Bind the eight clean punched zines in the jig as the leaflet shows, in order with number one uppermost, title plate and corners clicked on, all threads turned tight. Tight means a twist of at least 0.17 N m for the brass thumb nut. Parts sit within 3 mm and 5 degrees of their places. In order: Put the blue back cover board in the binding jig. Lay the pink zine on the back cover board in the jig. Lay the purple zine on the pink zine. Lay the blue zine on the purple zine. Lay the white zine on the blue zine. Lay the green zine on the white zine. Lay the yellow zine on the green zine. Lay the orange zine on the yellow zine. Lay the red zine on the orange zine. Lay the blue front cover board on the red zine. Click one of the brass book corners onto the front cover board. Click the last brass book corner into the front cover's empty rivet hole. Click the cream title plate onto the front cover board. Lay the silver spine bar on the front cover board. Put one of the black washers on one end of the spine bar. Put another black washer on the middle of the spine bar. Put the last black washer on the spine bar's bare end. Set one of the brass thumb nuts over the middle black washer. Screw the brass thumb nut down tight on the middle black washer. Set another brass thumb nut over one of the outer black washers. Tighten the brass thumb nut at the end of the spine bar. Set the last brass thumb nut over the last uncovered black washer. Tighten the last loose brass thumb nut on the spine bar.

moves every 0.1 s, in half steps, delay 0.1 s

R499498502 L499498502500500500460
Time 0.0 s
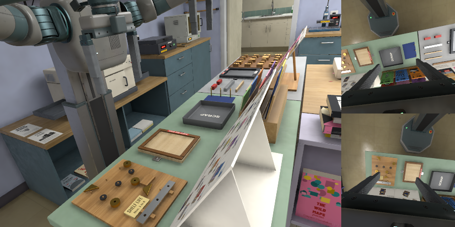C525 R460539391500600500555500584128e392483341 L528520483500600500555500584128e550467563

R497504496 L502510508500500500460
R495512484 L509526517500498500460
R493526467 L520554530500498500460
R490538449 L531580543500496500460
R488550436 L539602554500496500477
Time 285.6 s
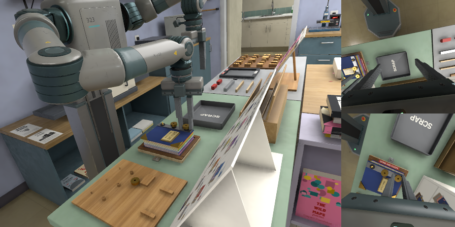C525 R501591414500600500596500472024e438520358 L519561479500600501555500584121e549462552

R497498501500502500500
hold
R497498501500516500500
R497498501500544500500
R497498501500556500500
R497498501500544500500
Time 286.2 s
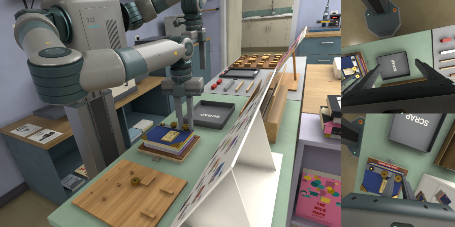C525 R501591414500600500590500457024e437521358 L519561479500600501555500584121e549463552

hold
hold
hold
hold
R497498501500490500510
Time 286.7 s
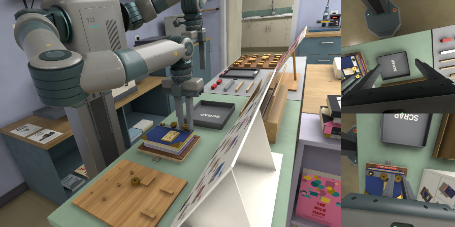C525 R501591414500600500585500448024e437522359 L519561479500600501555500584121e549462552

R497498501500472500507
R498498499500436500500
R498498499500402500500e504482497
R498500499500378500500
R497498501500368500500
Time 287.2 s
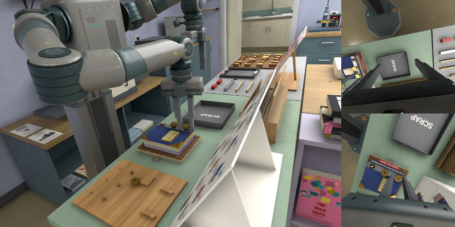C525 R501591414500600500600500490031e438520358 L519561479500600501555499584121e549463552

R497498501500364500500e505476498
R497498501500362500500
R497498501500360500500
R497498501500360500500
R499498502500362500500e507476499
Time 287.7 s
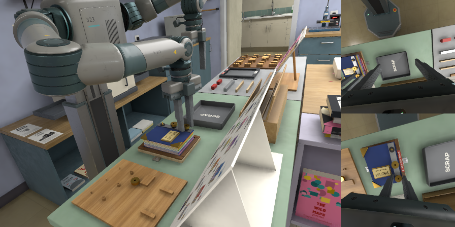C525 R501591414500600500566500575031e438516358 L519561479500600501555499584121e549462552

R497498501500362500500
R497498501499362502500
R497498501499360502500
R499498502500360500500
R500498500500362500500
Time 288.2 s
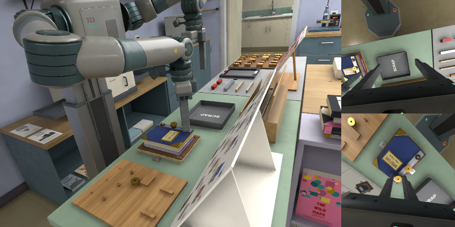C525 R501591414500600500476500597031e439512357 L519561479500600501555499584121e549462552

R498498499500362500500e506480501
R497498501500368500500
R497498501500400500500
R497498501500442500470
R499498502500484500500
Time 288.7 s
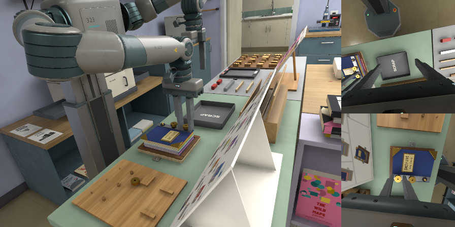C525 R501591414500600500414500552024e440509357 L519561479500600501555500584121e549463552

R497498501500514500500
R499498502500540500500
R497498501500554500500
R497498501500546500500
R498498499500528500500
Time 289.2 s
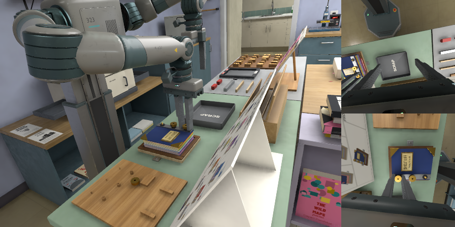C525 R501591414500600500427500568023e440510357 L519561479500600501555500584121e549463552

hold
hold
R497498501
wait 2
R497498501500522500500
R497498501500538500500
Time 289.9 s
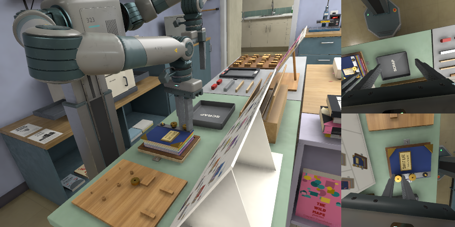C525 R501591414500600500430500572023e440510357 L519561479500600501555500584121e549463552

R497498501500538500500
R497498501500526500500
hold
hold
hold
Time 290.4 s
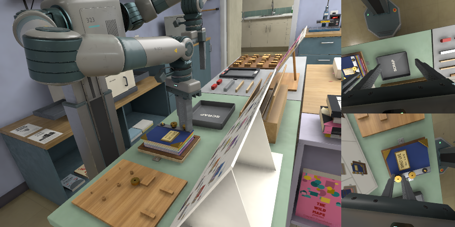C525 R501591414500600500444500583024e439511357 L519561479500600501555500584121e549463552

hold
R499498502500502500510
hold
hold
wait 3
R495480497500496500500
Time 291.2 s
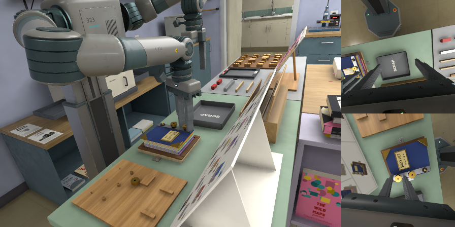C525 R501591414499600500445500583034e440511358 L519561479500600501555500584121e549463552

R490464492500488500500e491470491
R477464476500468500500e477468483
R463478459500446500500
R451492440500424500500
R440500430500410500511
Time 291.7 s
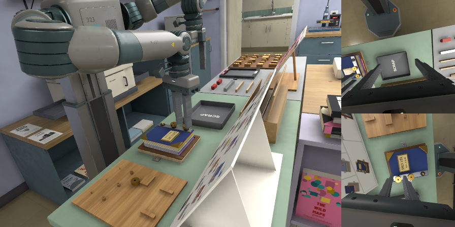C525 R498586410500600500430500572034e434506354 L519561480500600501555500584121e549462552

R436502426500402500500
R435502423500398500500
R435502423500396500500e412486465
R435500423500396500500e412486469
R434502425500396500500e413484472
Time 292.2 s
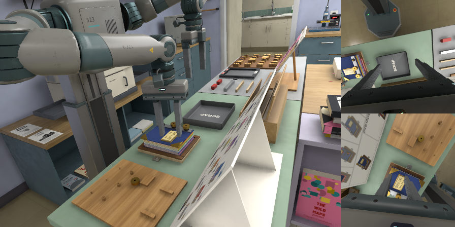C525 R486587395500600500401500512045e416504346 L519561479500600501555500584121e549462552

R434502425500398500500e412488476
R434502425500398500500e413490479
R436500426500398500500e416486483
R434504425500396500500
R436502426500398500500
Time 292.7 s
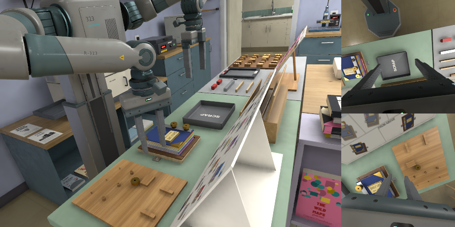C525 R473588380500600500417500444045e398501341 L519561479500600501555499584121e549462552

R439504429500404500500
R446510436498412499500
R458524452498432499500
R472540468499454502500
R485546485499476502500
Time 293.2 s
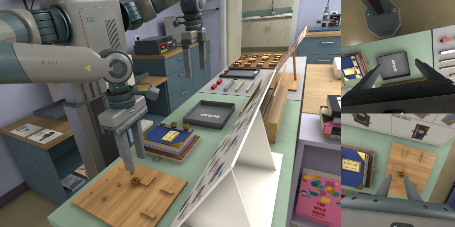C525 R462590366500600500463500407045e384502340 L519561479500600501555499584121e549462552

R494542494
R497528501
hold
hold
hold
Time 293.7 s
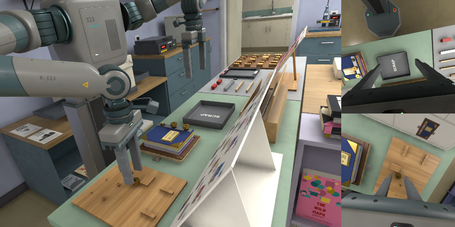C525 R461597365499600500470500405045e384504340 L519561479500600501555499584121e549462552

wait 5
R501496503
hold
hold
R499506502500500500492
R499516502501498498500
R499524502
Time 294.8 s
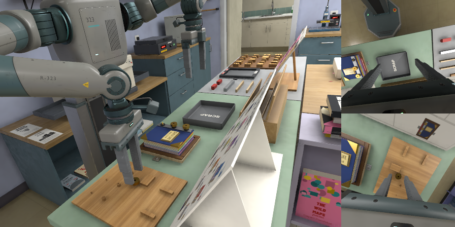C525 R462598365500600500470500405037e385505340 L519561479500600501555499584121e549462552

R499526502
R497522501
R499514502
hold
R499502502
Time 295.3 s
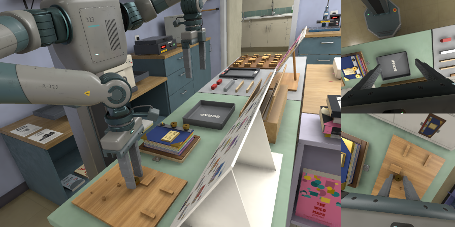C525 R461602365500600500471500404037e385507340 L519561479500600501555499584121e549462552

hold
R499498502500500500464
R499498502
hold
hold
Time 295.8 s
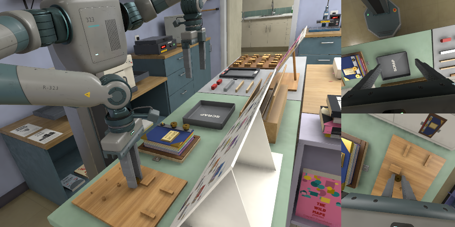C525 R461603365500600500471500404024e385507340 L519561479500600501555499584121e549462552

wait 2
R499480502e501486498
R500460504
R504438518498492499500
R508428539500484500500
R518432574500468500500
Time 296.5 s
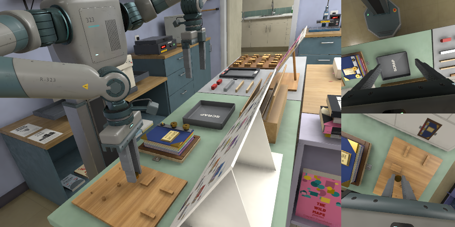C525 R462595367501600500474500404024e385503340 L519561479500600501555499584121e549463552

R528440605499454502500
R535450627499444502500e595480507
R538456638499438502500e611478511
R537464642500436500500
R538470645500434500500
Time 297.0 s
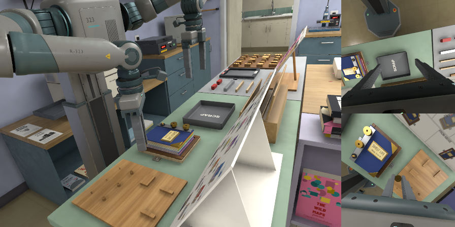C525 R469585390500600499510499400024e402499342 L519561479500600501555499584121e549463552

R537474647502434501500
R538476645502434501500
R538480641502438501500
R535482630500442500500
R525492599501456498500
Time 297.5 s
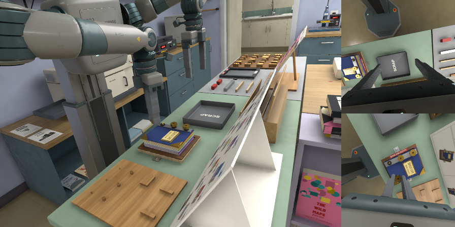C525 R477581418500600499552500414024e429497351 L519561479500600501555499584121e549463552

R514500565501472498500
R505504532
hold
hold
hold
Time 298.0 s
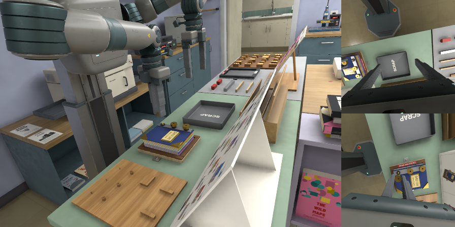C525 R479581426501600500562500421024e436498355 L519561479500600501555499584121e549463552

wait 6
R497500498
hold
hold
hold
hold
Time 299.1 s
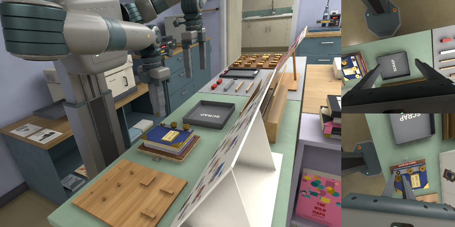C525 R479581426501600500562500421024e436498354 L519561479500600501555499584121e549463552

R499504502
R501510503
R503520506e509510505
R505528507
R503530506
R502526505
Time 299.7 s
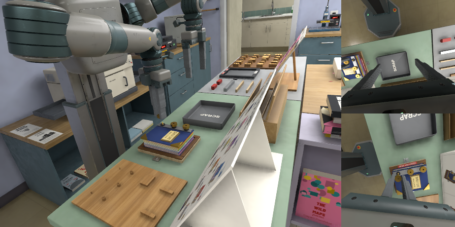C525 R479585427500600500562500421024e438500355 L519561479500600501555500584121e549463552

R501518503500510500500
R499512502500522500500
R497510501500534500500
R497508501500542500500
R497508501500544500500
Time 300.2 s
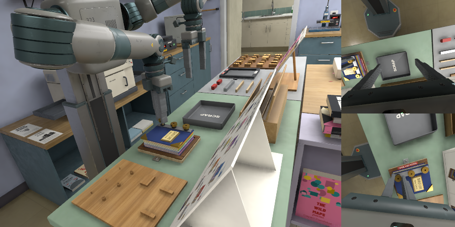C525 R480588427500600500552500414024e438503356 L519561479500600501555500584121e549463552

R497508501499544502500
R498506499500538500500
R497504501500538500500
R498504499500566500500
R498504499500600500500
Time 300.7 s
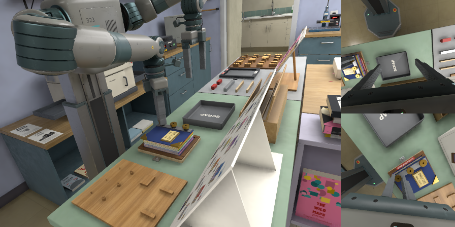C525 R480590427500600500525500403024e438506356 L519561479500600501555500584121e549463552

R497504501500630500500
R497504501500644500500e492526498
R499504502500650500500
R499504502500652500500
R499504502500652500500
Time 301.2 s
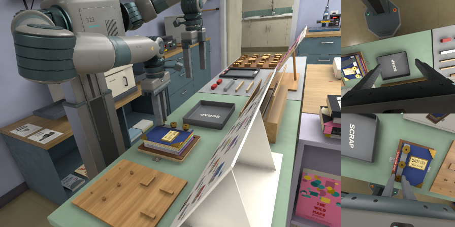C525 R480590427500600500441500419024e436511356 L519561479500600501555500584121e549462552

R499504502500652500500
R499504502500652500500
R499502502500652500500
R499502502500652500500e494532503
R499502502500652500500
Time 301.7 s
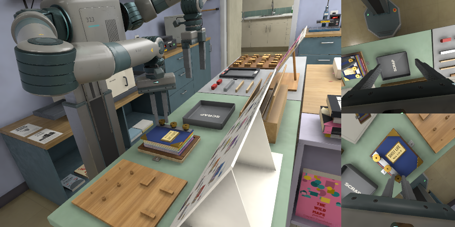C525 R480590427500600500401500511024e435517356 L519561479500600501555499584121e549462552

R499502502500654500500
R499502502500654500500
R499502502500652500500
R500502500500652500500e493532505
R500502500500652500500
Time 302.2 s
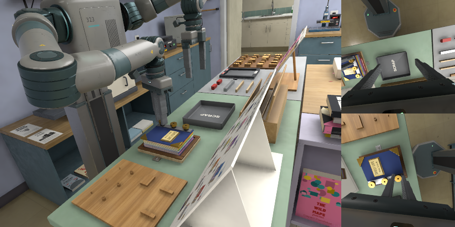C525 R479590427499600500459500591024e433524357 L519561479500600501555500584121e549462552

R500502500500652500500
R500502500500652500500
R500502500498652499500
R500502500498652499500
R500502500498652499500e492538510
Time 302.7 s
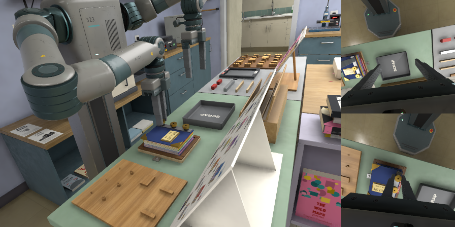C525 R480590427499600500558500581024e432531358 L519561479500600501555500584121e549462552

R500502500500654500500
R500502500500646500500
R500502500500606500500
R500502500500560500500
hold
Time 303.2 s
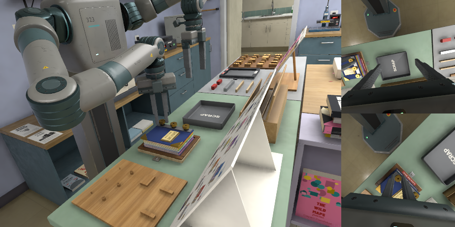C525 R480590427500600500600500502024e431537360 L519561479500600501555500584121e549462552

hold
hold
hold
R498502499500490500510
R498502499500472500508
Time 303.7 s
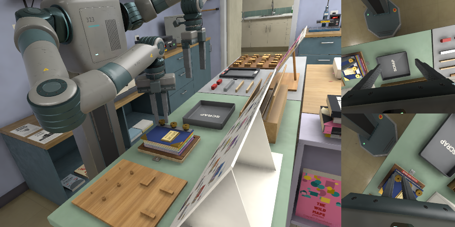C525 R480590427500600500600500496028e430537360 L519561479500600501555500584121e549462552

R498502499500432500500e504478493
R497498501500394500500
R497498501500368500500
R497498501500356500500
R499498502501352498500
